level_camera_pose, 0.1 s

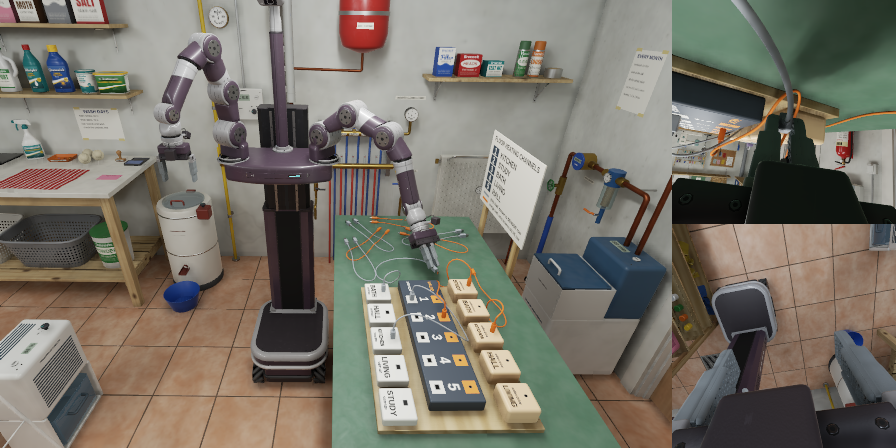R -552 505 1248, 0 100 0, -100 0 0, 94. L 350 755 1084, 27 66 -70, 93 0 36, 12. Base. Camera 823, 1 48 88, 100 -1 0
R362626562500600500400500500094 L588689521527566430593500536012 B500500500

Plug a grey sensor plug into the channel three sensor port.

L587674522527566430593500536000
